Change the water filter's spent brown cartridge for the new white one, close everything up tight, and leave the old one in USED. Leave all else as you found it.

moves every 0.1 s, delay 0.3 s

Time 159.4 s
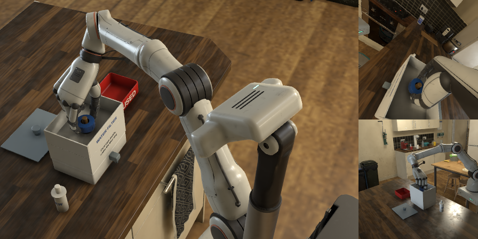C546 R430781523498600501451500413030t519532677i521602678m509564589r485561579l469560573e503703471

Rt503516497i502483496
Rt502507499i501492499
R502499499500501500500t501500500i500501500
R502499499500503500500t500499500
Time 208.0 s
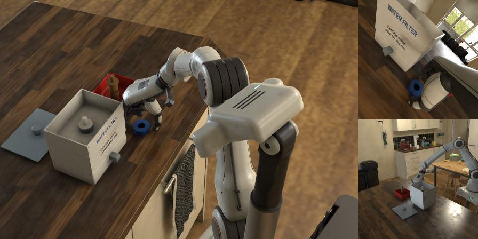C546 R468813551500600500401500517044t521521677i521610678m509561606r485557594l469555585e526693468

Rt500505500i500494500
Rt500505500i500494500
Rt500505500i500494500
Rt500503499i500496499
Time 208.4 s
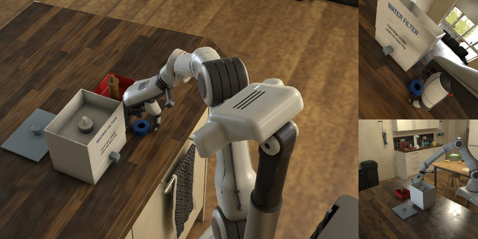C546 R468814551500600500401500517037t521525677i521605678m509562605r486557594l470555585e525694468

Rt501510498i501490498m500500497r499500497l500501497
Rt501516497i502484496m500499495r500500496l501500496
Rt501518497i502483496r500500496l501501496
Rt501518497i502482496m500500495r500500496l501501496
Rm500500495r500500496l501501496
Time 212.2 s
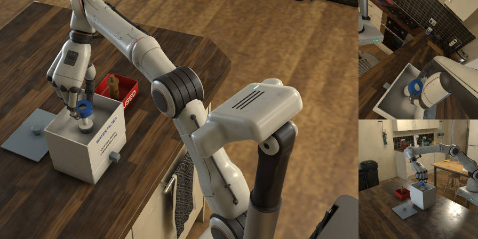C546 R430765523500600500462500408032t521529677i521600678m509564589r485561579l469560572e500706474

hold
R502499500
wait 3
R501508498
R501517497
R500522497
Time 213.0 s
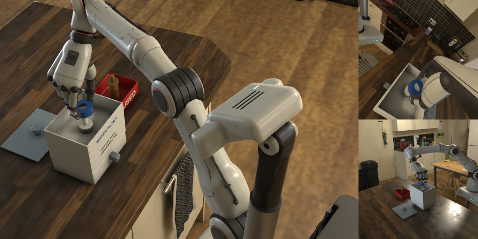C546 R430765523500600500461500408032t521529677i521600678m509564589r485561579l469560572e500706474

R501523498
R501521499
R501516499
R501508499
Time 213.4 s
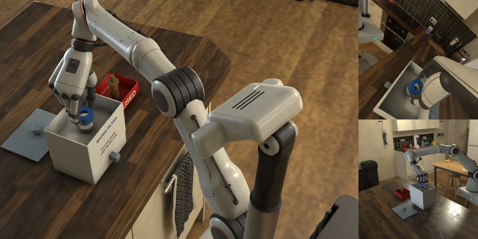C546 R430772522500600500461500408032t521529677i521600678m509564589r485561579l469560572e500706473

hold
hold
hold
R501502500t502520496i502482496
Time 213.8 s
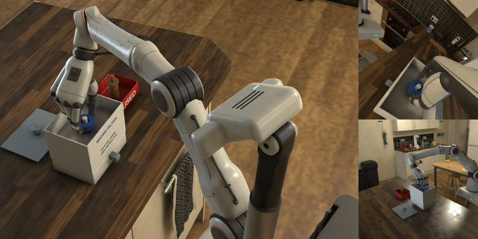C546 R430779522501600500461500408032t521529677i521600678m509564589r485561579l469560572e500706473

R501504500t502521496i502481496
R501503500500505500500
R500502501500513500500
R500502501500526500500
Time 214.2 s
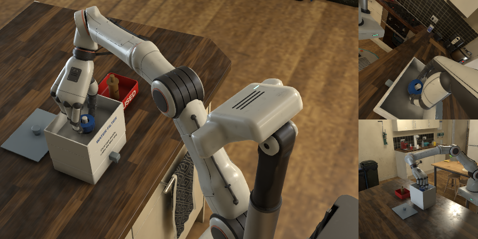C546 R430780522500600500461500408031t521530676i521600678m509564589r485561579l469560572e500706473

R500502501501538501500
R500502500501545501500
R501502500501547501500
R501502500502546501500
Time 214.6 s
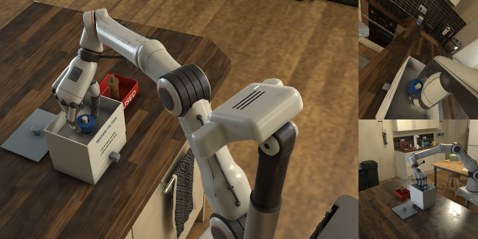C546 R430780522501600499437500422031t523530676i521600678m509564589r485561579l469560572e504702471

R501502500502544501500
R501502500502540501500
R501501500502534501500
R502501500502528501500
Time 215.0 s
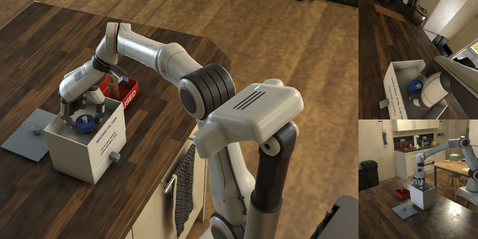C546 R429780522501600499402501480031t523530676i521600678m509564589r485561579l469560572e516690456

R502502500502526500500
R502502499502524499500t500520496i503480496
R501501499501523499500
R502501499501522500500
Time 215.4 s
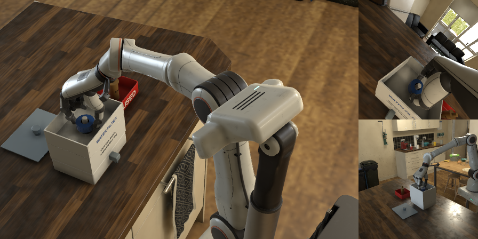C546 R429780523500600499404500529031t522530676i521600678m509564589r485561579l469560572e523684443

R502502499501521500500
R501501499501520499500
R501501499501520499500
R502502499500520499500
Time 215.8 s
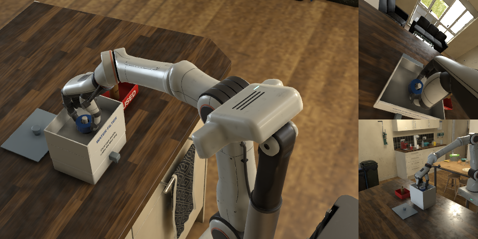C546 R429780523500600499417500556031t521531676i522601678m509564589r485561579l469560572e526683437

R502502499500521499500
R502502499500523499500t501517496
R502502499500523499500
R502502499500523498500
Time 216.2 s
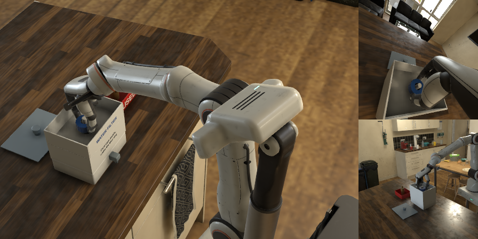C546 R429780523499600499441500581031t521531676i522601678m509564589r485561579l469560572e526682434

R502502498500529498500
R502502498500538499500t501518497i502479495
R502502498500544499500
R502502498499547498500
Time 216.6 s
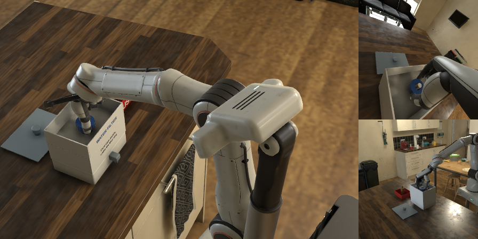C546 R429780523499600500474500597031t521531676i522601678m509564589r485561579l469560572e524683434

R502502498499548498500
R502502498499548498500
R502501498499547498500t500517497i502481496
R502501498499546499500
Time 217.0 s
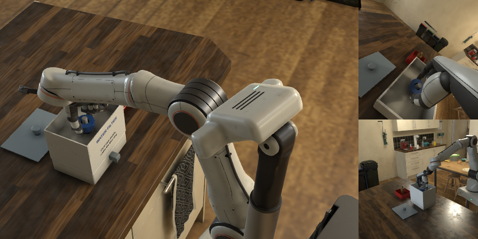C546 R430780523498600500539500592031t522531676i521601678m509564589r485561579l469560572e511687440

R502502498499546499500
R501502497499538499500t499516497
R500502497498521499500i502482496
Rt499515497i502483496
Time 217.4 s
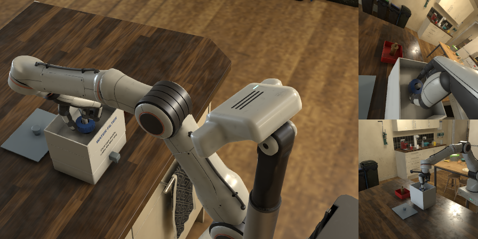C546 R430780523499600501589500546031t522531677i521601678m509564589r485561579l469560572e493697450

hold
Rt499516497i502482496
Rt499510498i501489498
R501501497500499500500t500502500i500498500
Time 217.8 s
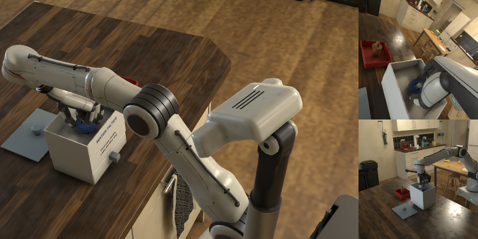C546 R430780523500600500598500520031t523531677i522601678m509564589r485561579l469560572e486706457

R501501497500498500500t500499500i500501500
R501501497500495500500t500498500i500501500
R500501498500487500500t499498500i500502500
R500499499500472500500t499497500i500502500
R501498500500460500500t499496500i500504500m500499505r500498503l501498503
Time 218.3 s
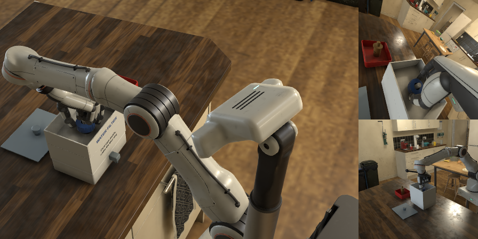C546 R430781523500600500597500523033t523529677i522603678m509564589r485561579l469560572e486705456

R501497500500456501500t499497500i500504500m500498510r501496505l501497504
R501498499500453501500t499499500i500503500m500497511r500497509l501497508
R501498499500452501500i500501500m500499510r500499506l500499505
R501498499501453501500i500499500m500500507r500500504l500499504
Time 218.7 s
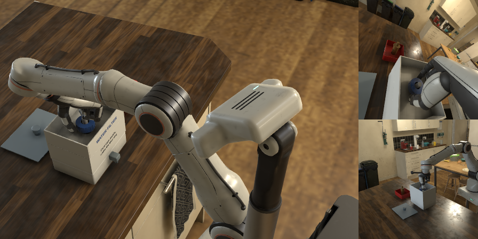C546 R430781523501600499577500563038t522526677i522607678m509564591r486560581l469558574e493697449

R501497500501455502500r500500503l501500502
R502497499501458502500r500500503l501500502
R502497500500461502500m500500501r500500503l501500502
R502498500500466501500r500500503l500500503
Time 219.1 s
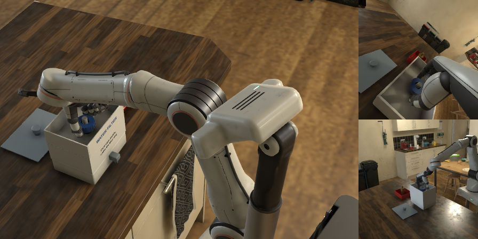C546 R430781522501600499517501599039t522525677i522608678m509562604r486558589l469556580e511687440

R501498501501473502500
R501498501500478502500
R502498501500479501500r500500501l501500501
R502499501500479501500
